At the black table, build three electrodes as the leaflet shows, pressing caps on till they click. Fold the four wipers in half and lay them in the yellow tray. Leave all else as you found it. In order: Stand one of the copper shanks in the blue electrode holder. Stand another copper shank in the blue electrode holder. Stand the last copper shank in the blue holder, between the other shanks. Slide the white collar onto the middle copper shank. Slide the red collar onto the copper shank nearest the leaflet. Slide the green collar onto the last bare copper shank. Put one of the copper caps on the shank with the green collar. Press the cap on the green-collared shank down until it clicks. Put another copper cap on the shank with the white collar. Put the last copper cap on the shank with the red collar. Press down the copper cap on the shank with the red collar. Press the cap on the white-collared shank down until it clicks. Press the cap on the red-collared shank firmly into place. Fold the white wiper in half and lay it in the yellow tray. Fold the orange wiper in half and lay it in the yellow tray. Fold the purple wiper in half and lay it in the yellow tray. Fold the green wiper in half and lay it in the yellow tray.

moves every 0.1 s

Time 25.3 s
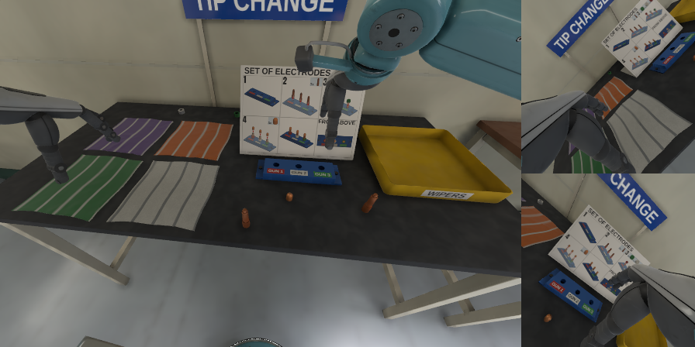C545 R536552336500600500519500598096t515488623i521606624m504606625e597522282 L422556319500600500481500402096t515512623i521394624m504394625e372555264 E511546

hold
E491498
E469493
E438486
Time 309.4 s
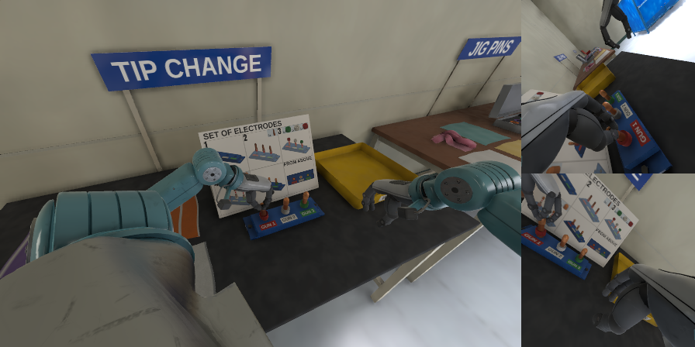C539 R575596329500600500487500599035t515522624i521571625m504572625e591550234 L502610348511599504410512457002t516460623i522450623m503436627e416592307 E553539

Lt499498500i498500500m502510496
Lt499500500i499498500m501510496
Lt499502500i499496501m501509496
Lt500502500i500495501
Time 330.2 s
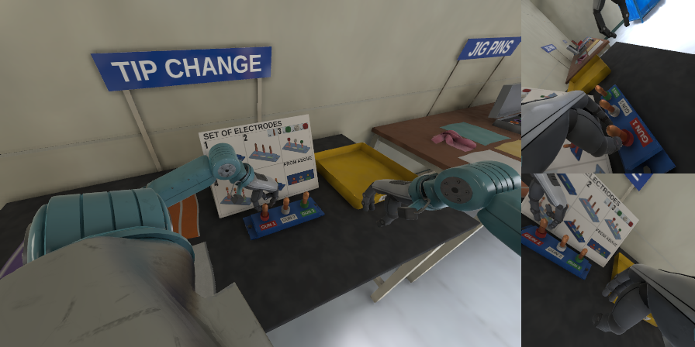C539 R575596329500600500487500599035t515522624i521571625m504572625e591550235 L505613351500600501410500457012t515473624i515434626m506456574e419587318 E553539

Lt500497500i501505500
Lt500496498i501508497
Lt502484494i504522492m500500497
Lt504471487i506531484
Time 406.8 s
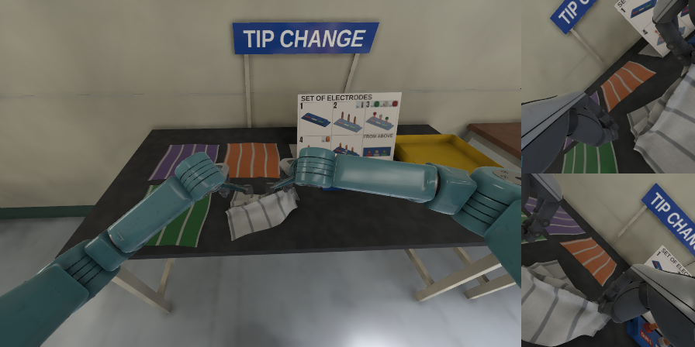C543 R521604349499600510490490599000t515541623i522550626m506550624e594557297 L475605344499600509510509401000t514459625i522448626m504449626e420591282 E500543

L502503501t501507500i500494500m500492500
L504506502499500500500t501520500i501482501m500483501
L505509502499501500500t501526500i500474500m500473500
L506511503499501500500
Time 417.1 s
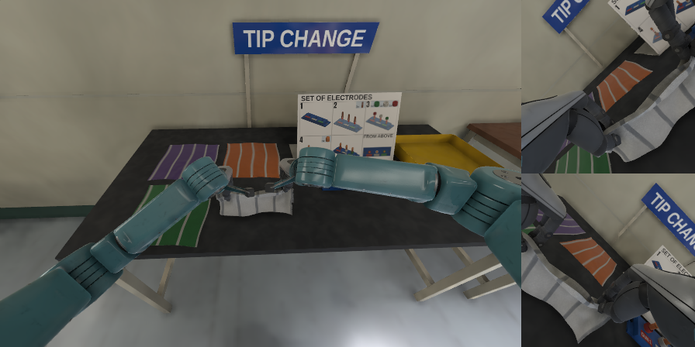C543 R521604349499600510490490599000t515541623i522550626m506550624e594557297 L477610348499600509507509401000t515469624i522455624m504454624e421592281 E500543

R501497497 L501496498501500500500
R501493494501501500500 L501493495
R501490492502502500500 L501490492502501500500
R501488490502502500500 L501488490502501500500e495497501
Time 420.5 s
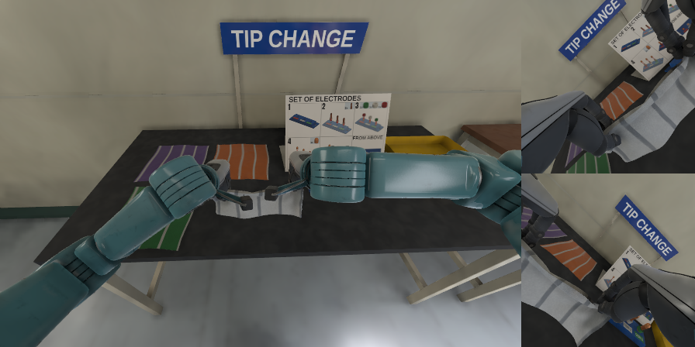C543 R523585332500598520500480598000t515541624i522550626m506550624e595550296 L479591332500598520500520402000t515469624i522455624m504454624e419589283 E500543

B509460501
R501500500 B510456502
B510452502
B511448502
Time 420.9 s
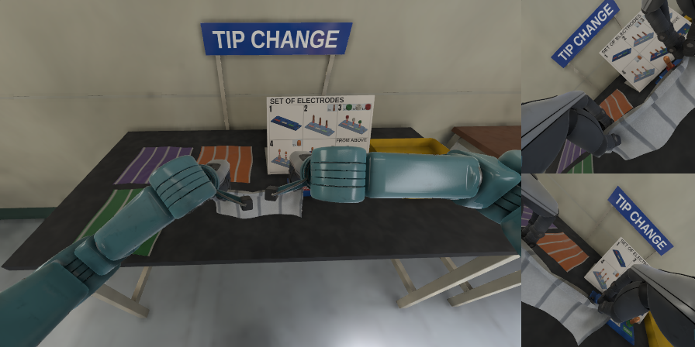C543 R523584332500598520500480598000t515541624i522550626m506550624e594550296 L479591332500598520500520402000t515469624i522455624m504454624e418589283 E500543

B511445502
B512442502
B513439502
B514436502
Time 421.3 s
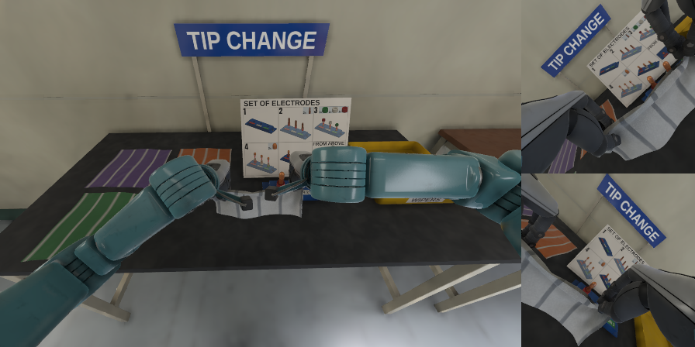C543 R523584332500598520500480598000t515541624i522550626m506550624e597550297 L479590332500598520500520402000t515469624i522455624m504454624e421589283 E500543

B514434502
B514433502
B515432502
B515430503
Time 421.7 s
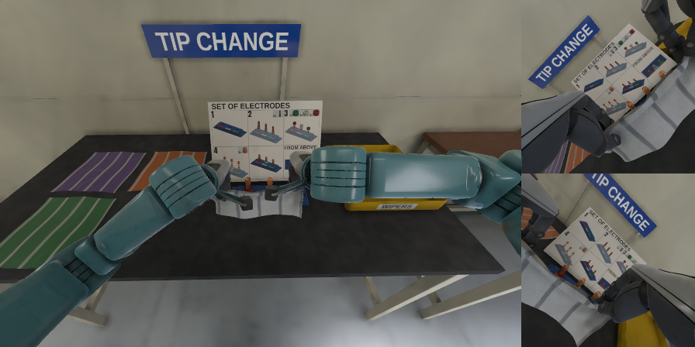C543 R523584332500598520500480598000t515541624i522550626m506550624e597550297 L479590332500598520500520402000t515469624i522455624m504454624e420589284 E500543

B515429503
B515430502
B515430502
B515430503
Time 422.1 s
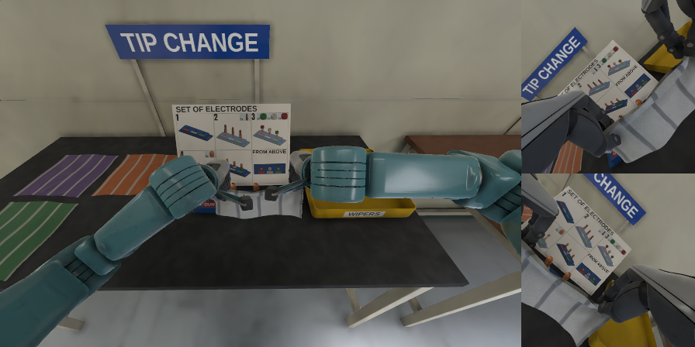C543 R523584332500598520500480598000t515541623i522550626m506550624e593550296 L479591332500598520500520402000t515469624i522455624m504454624e417589283 E500543

B514431503
B514433502
B514435502
B514437502
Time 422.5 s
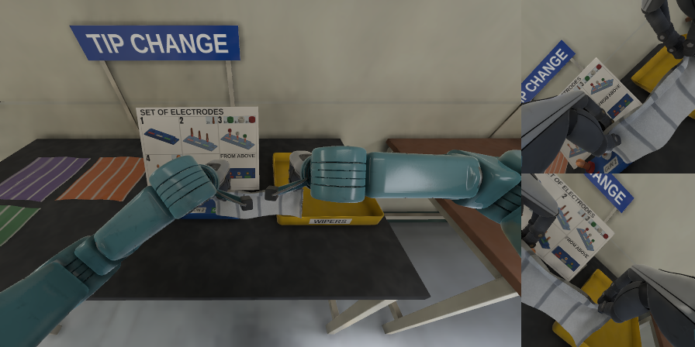C543 R523584332500598520500480598000t515541623i522550626m506550624e597550297 L479590332500598520500520402000t515469624i522455624m504454624e420589283 E500543

B513440502
L500500500 B512443502
B511445502
B511449502
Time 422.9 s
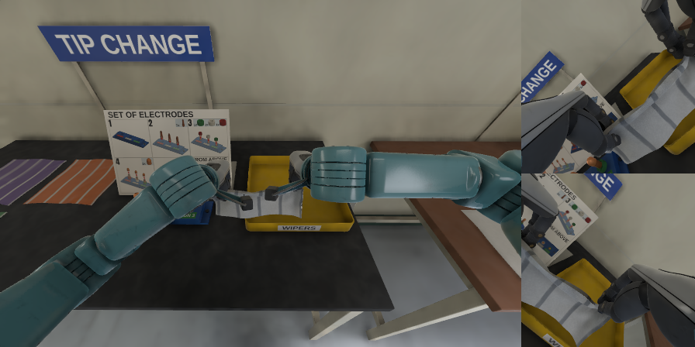C543 R523584332500598520500480598000t515541623i522550626m506550624e594550296 L479591332500598520500520402000t515469624i522455624m504454624e417589283 E500543

B510453502
B509457501
B508461501
B507465501
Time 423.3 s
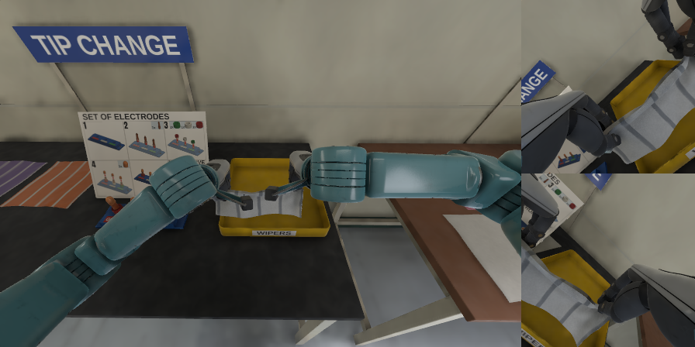C543 R523584332500598520500480598000t515541623i522550626m506550624e596550297 L479591332500598520500520402000t515469624i522455624m504454624e420589283 E500543

B506470501
B506476501
B505481501
B503485501
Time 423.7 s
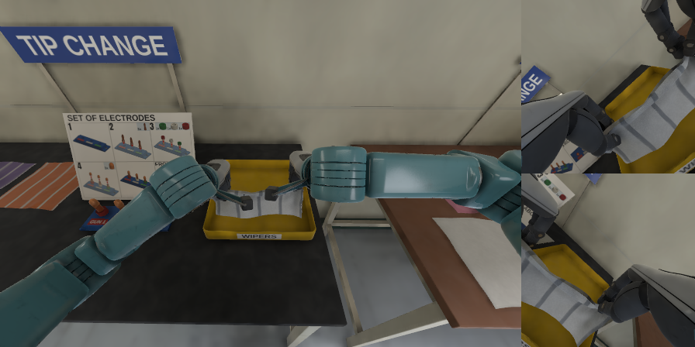C543 R523585332500598520500480598000t515541623i522550626m506550624e596550296 L479591332500598520500520402000t515469624i522455624m504454624e420589283 E500543

B501490500
hold
hold
hold
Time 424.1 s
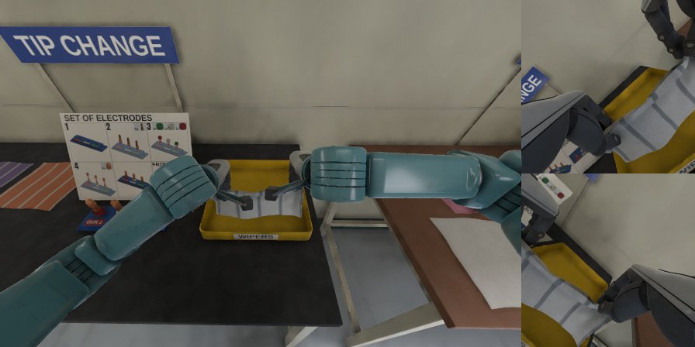C543 R523584332500598520500480598000t515541623i522550626m506550624e597550297 L479591332500598520500520402000t515469624i522455624m504454624e421589283 E500543

hold
hold
hold
hold
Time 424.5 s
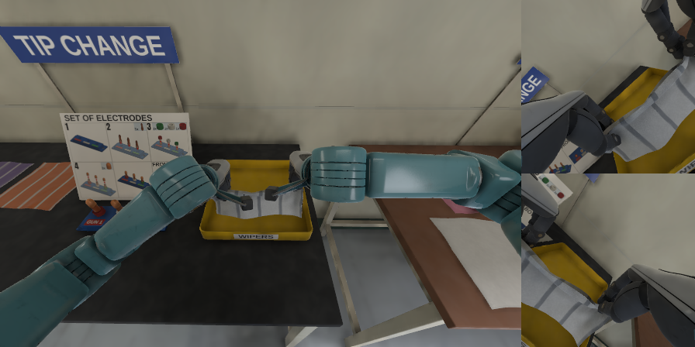C543 R523584332500598520500480598000t515541623i522550626m506550624e597550297 L479591332500598520500520402000t515469624i522455624m504454624e420589283 E500543

hold
hold
hold
R500501505 L500501505
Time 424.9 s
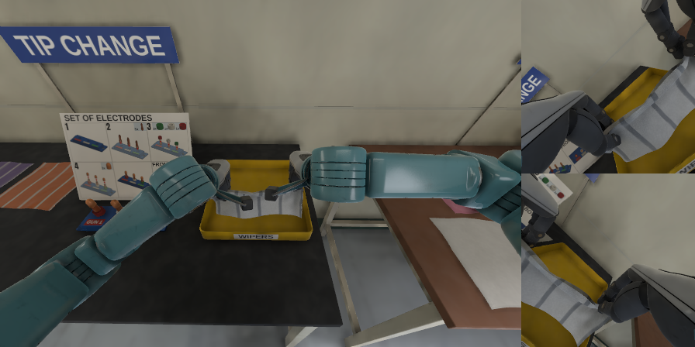C543 R523584332500598520500480598000t515541623i522550626m506550624e597550297 L479591332500598520500520402000t515469624i522455624m504454624e420589283 E500543

R500503511501500500500 L500503511501500500500
R500505517 L500504517
R500506520501500500500 L500506521501500500500
R500507524502500500500 L500506526502500500500
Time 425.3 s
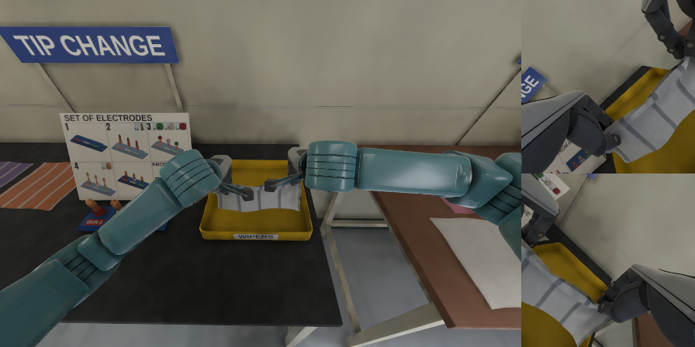C543 R523586339500598521500479598000t515541624i522550626m506550624e596551297 L479592339500598521500521402000t515469624i522455624m504454624e420589284 E500543

R500507529 L500507530
R500508532502500500500 L500508534502501500500
R500509535503500500500e495501502 L500509536503501500500
R500510535503500500500e493501503 L500509536
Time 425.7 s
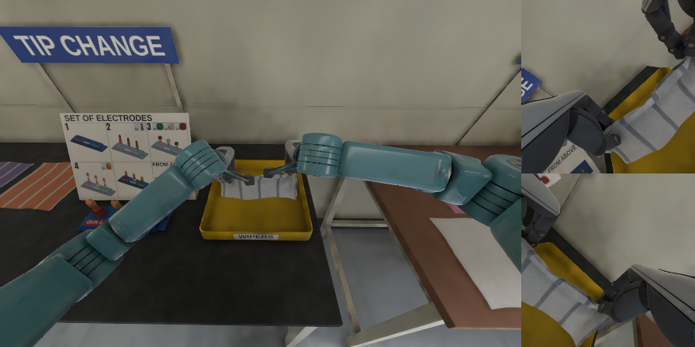C543 R523590352500597523500477597000t515541624i522550626m506550624e594553298 L479596353500597523500523403000t515469624i522455624m504454624e422587286 E500543

R500510536503500500500e493503503 L500510536503500499500
R501510536e490504504 L500510537503500499500
R501510536503500501500e489504504 L500509537503500500500
R500510535 L501509537503501500500
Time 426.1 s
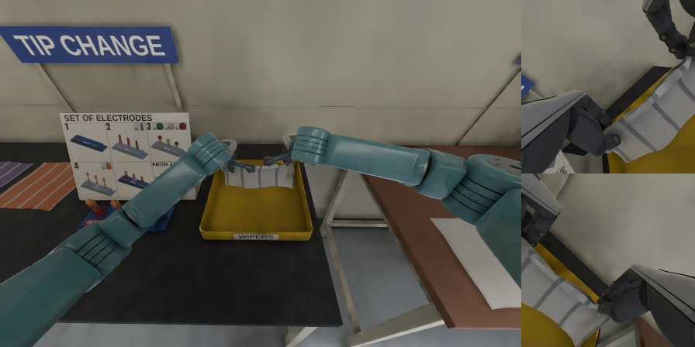C543 R523595370500596527500473596000t515541624i522550626m506550624e590554299 L479600371500596527500527404000t515469624i522455624m504454624e425585289 E500543

R500510535503500500500 L500509537503501500500
R500509536503501500500 L500509537
R500509535503501500500 L500509536503500500500
R500508532503500500500 L500508533
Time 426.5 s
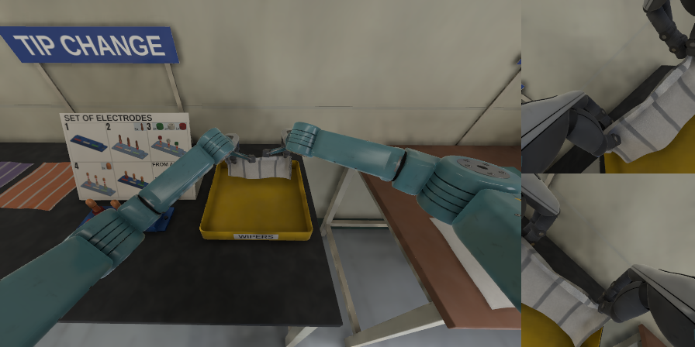C543 R523598383501596529501471596000t515541624i522550626m506550624e582556301 L479604384500596529499529404000t515469624i522455624m504454624e432581293 E500543

R500507528 L500507529503500500500
R500506523502500500500 L501506524
R499505519e486499502 L501505519
R499504514502500501500e489498502 L500503515502501499500
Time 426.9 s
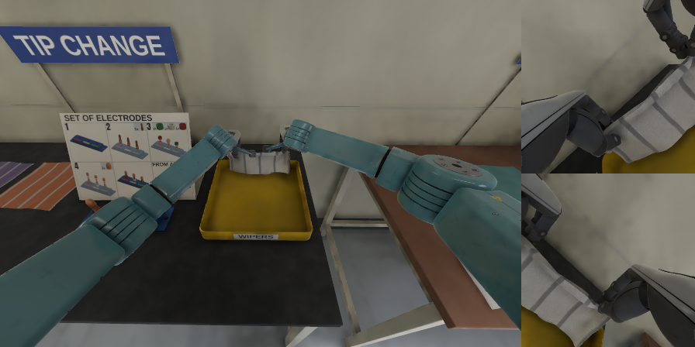C543 R523601394501595531501469595000t515541624i522550626m506550624e575556303 L479607396500595531499531405000t515469624i522455624m504454624e438576296 E500543

R500502510e492500502 L500502510
R500501505501500500500 L500501505501500500500
hold
hold
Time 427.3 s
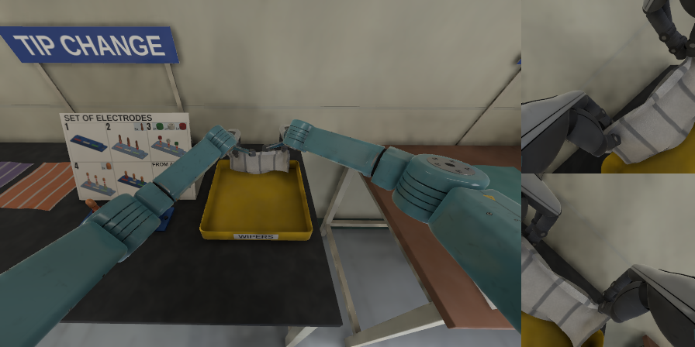C543 R523602396500595532501468595000t515541624i522550626m506550624e573556303 L479607398500595533499533405000t515469624i522455624m504454624e440575297 E500543

L500500500
hold
hold
hold
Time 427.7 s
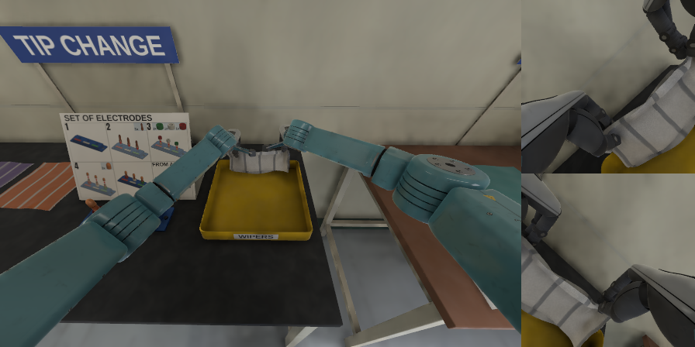C543 R523602396500595532501468595000t515541624i522550626m506550624e573556303 L479607398500595533499533405000t515469624i522455624m504454624e440575297 E500543

hold
hold
hold
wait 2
R500500496 L500500496
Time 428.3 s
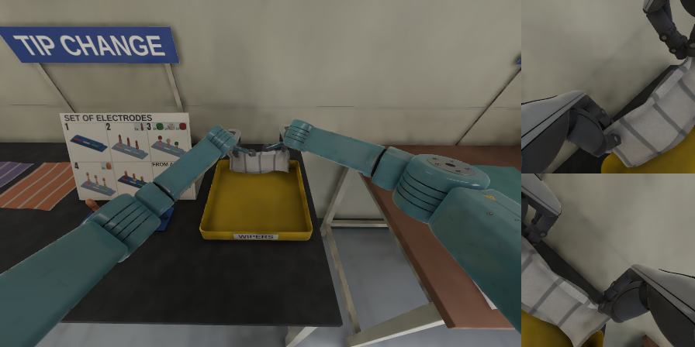C543 R523602396500595532501468595000t515541624i522550626m506550624e573556303 L479607398500595533499533405000t515469624i522455624m504454624e440575297 E500543

R500501491501500500500 L500500492
R499504487 L500503490e490507496
R499507485 L500505488501500500500e489508495
R500511483 L500509485
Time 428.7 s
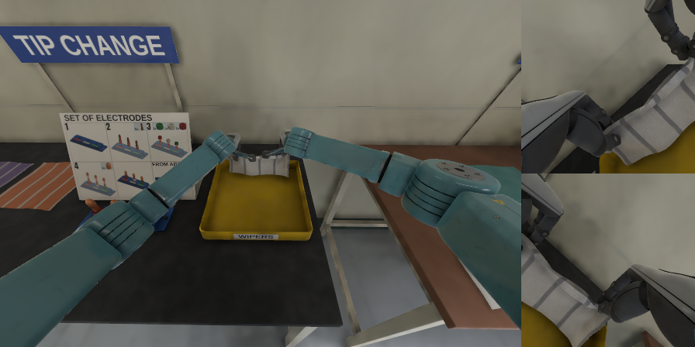C543 R523604390500594533501467594000t515541624i522550626m506550624e577558302 L479609393500594533499533406000t515469624i522455624m504454624e436578295 E500543

R500513481501500500500 L500510484501500500500
R500517479 L500513483
R499518479501500500500 L500514482501500500500
R499520479 L500515482
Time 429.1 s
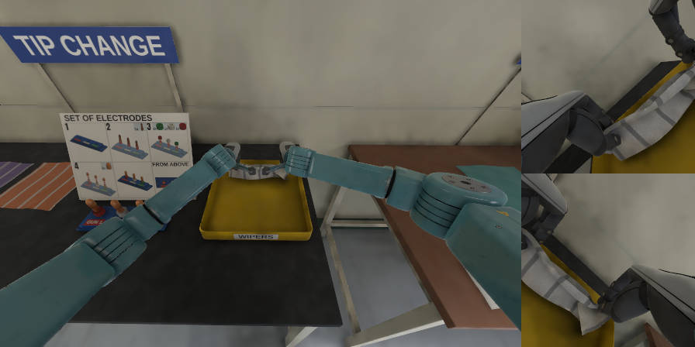C543 R523610383500594535501465594000t515541624i522550626m506550624e582563300 L479613387500594535499535406000t515469624i522455624m504454624e432584291 E500543

R500520479501500500500e509510494 L500515482
R500520479 L500515482501500500500
R500520479501500500500 L500515482
R499519479 L500515483t501488497
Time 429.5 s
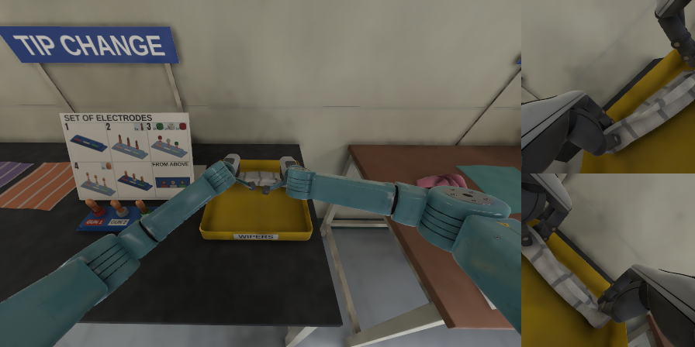C543 R523619372500593536501464593000t515541624i522550626m506550624e585568297 L479620378500593536499536407000t515469624i522455624m504454624e429590285 E500543

R499518480 L500514484501500500500
R500517482501500500500 L500513485
R500515485 L500512487
R500513488 L500509490m501503500
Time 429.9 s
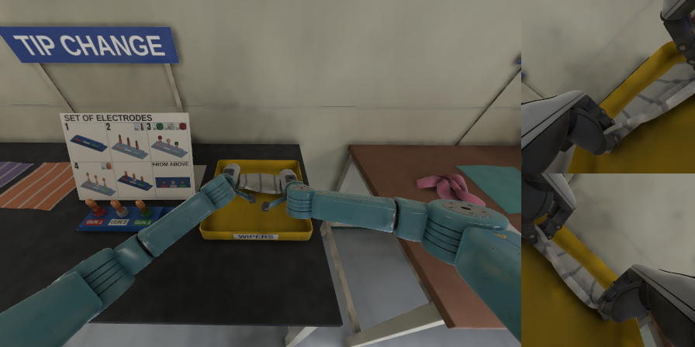C543 R522626365500593537501463593000t515541624i522550626m506550624e587573294 L479626372500593537499537407000t515469624i522454624m504454624e427595280 E500543

R500510492 L500507492m501503499
R500505495 L500504496
hold
hold
hold
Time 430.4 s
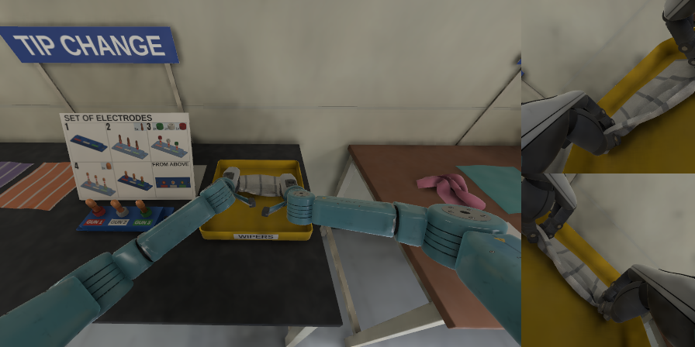C543 R523628363500593537501463593000t515541624i522550626m506550624e588575293 L479627371500593537499537407000t515469624i522454624m505455624e426596279 E500543

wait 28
Rt504530484i497478488m499493495 L500499500t501491497i499502499m499498500
R500499500t501507496i499499498m499508500e500496502 L500499499t500501499i500487502m499485502
R500498499t500483501i500519501m498521501 L500499499t500511500i501475502m499478501
R500497499t500476501i499522500m499519501 L500499498t500515501i500472501m500475501
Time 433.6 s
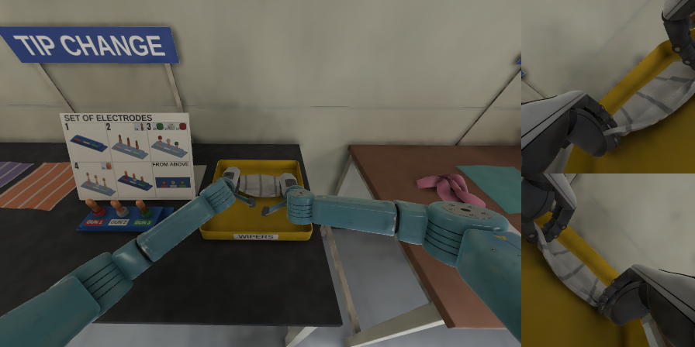C543 R523627363500593537501463593010t515536623i522559626m505562625e588574293 L479627370500593537499537407019t515473624i522438626m504438625e426596279 E500543

R500498498t501473502i499525499m499520501 L500499498t500512501i499481500m500482500
R500497497t500487500i499512499m500510500 L499499497
R500498496m500505500 L499498497
R500498495i500499500 L500498495
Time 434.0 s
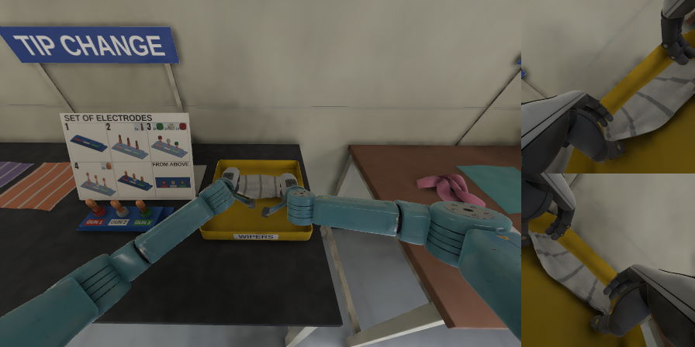C543 R522626362500593537501463593044t515517624i521576625m504576625e588573293 L479626369500593537499537407041t515482624i521425626m504425625e425597278 E500543

R501498494499500500500t500501500 L500499494e495499499
R501497491 L499499490499500500500
R501497487499500500500 L499498488
R500496484498500500500 L499498484498500500500
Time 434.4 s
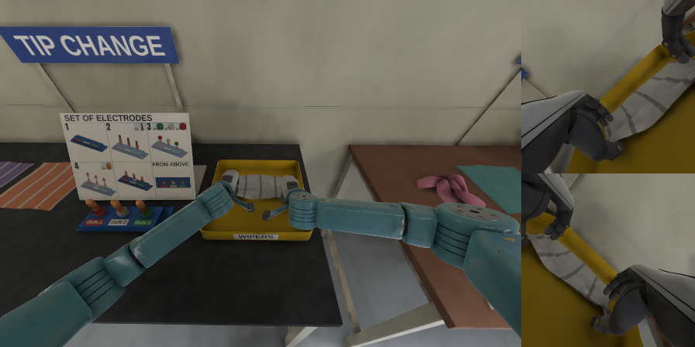C543 R523625357500593536501464593042t515518624i521575625m504576625e590574292 L479625364500593536499536407042t515482624i521425626m504425625e423597277 E500543

R501495483 L499498482
R501493482 L499497482498500500500
R501491482498500500500e506496499 L499493482
R501486483e506492501 L499486484498500500500
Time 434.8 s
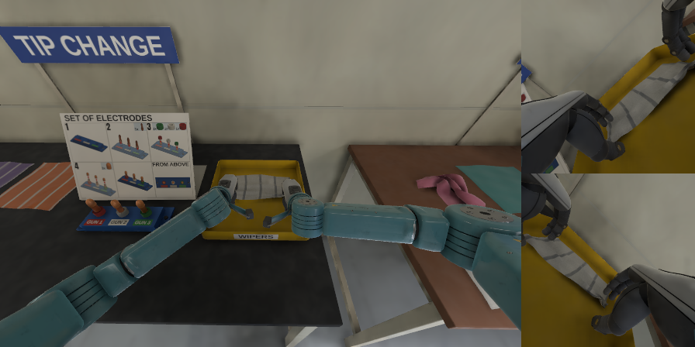C543 R523621350500594534501466594042t515518624i521575625m504576625e593573291 L478623356500594534499534406042t515482624i521425626m504425625e420598273 E500543

R501481485 L499480486
R500476487499500500500 L499473488
R500473489498500500500 L499470488499500500500
R500475491 L499472490
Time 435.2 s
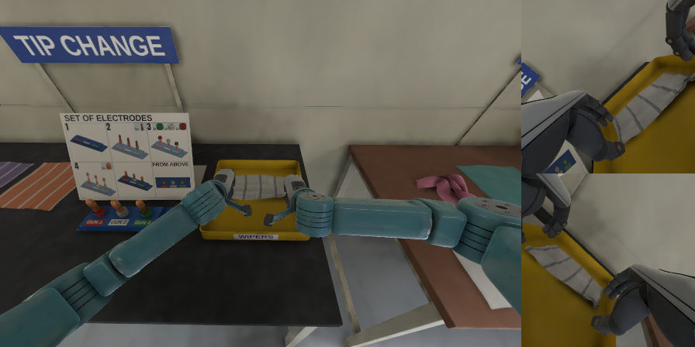C543 R523611344500595532501468595042t515518624i521575625m504576625e596569292 L478612351501595532499533405042t515482624i521425626m504425625e418597274 E500543

R500481493 L500478493e499493508
R500489496 L500487497499500501500
L500496499
hold
hold
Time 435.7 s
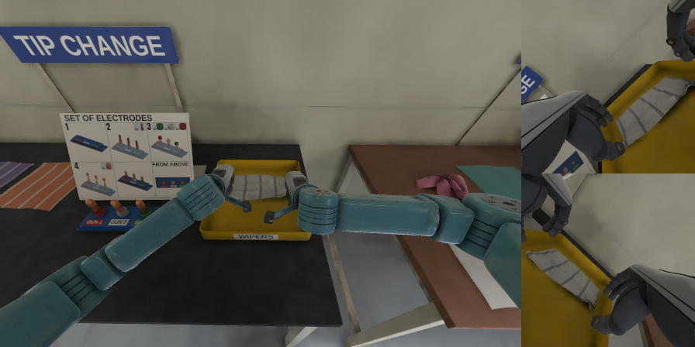C543 R524607343500595532501468595042t515518624i521575625m504576625e596567292 L478607350500595532499532405042t515482624i521425626m504425625e418595276 E500543

R500495498498500500500t500494500i500506500m500506500 L500494495498500500500t500505500i500495500m500495500
R500488495496500500500t500488500i500512500m500512500 L500488489497500500500t500510500i500489500m500490500
R501481492495500500500t500483500i500517500m500516500e501486505 L501481484495499500500t500515500i500484500m500485500
R501478491494499499500t500484500i500515500m500515500 L501477481493499500500t500517500i500484500m500484500
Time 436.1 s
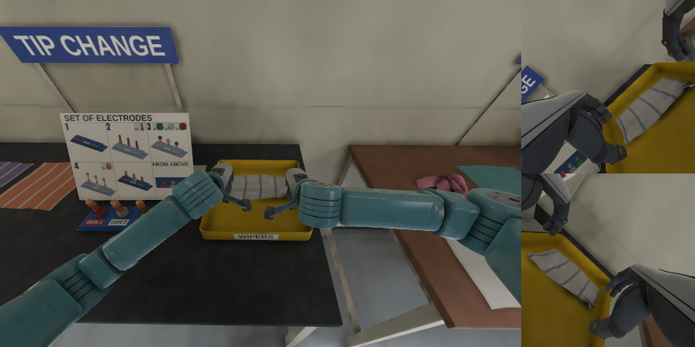C543 R524602340500596527501473596063t515508624i521586625m504586625e597564293 L478602345500596528499528404060t515490624i521415626m504415626e419594278 E500543

R501477491493499500500 L501477480493500500500
R500479491493500500500 L500479481494500500500
R500482493495500500500 L500483484495499500500
R500487495497500500500 L501488489496499500500
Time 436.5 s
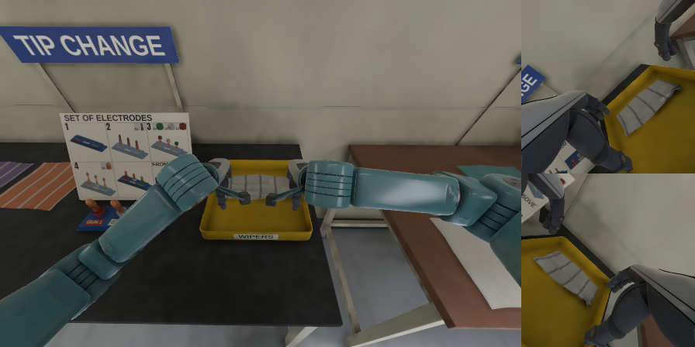C543 R524594336500598519500481598083t515497624i521595625m504596625e597559295 L478594337500598519500519402083t515503624i521405626m504404625e421592281 E500543

R500494498498500500500 L501493495
L500498498
R500500500
hold
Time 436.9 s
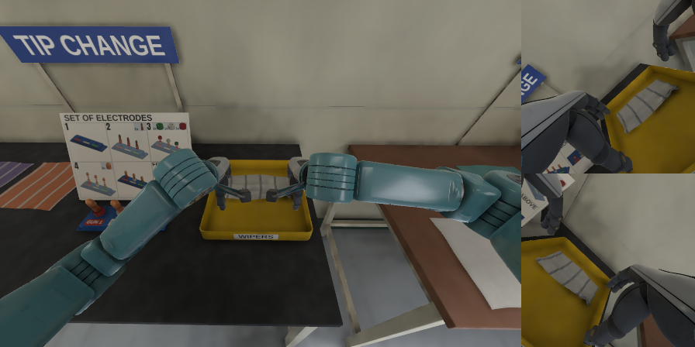C543 R524592336500599517500483599083t515497624i521595625m504596625e597558295 L478592336500598517501517402083t515503624i521405626m504404625e423591282 E500543

hold
B500503500
B500508500
B500513500
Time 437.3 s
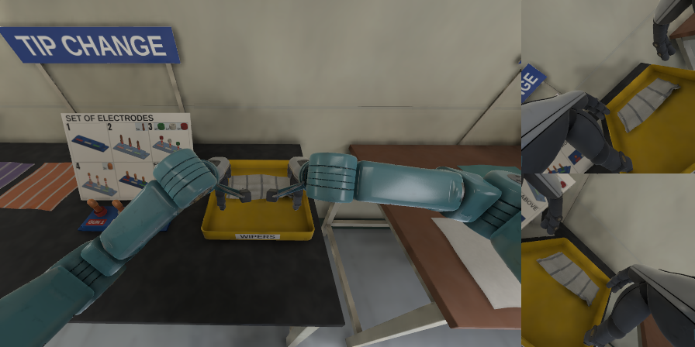C543 R524592336500599517500483599083t515497624i521595625m504596625e597558295 L478592336500598517501517402083t515503624i521405626m504404625e423591282 E500543

B500518500
B500523500
B500528500
B501533500
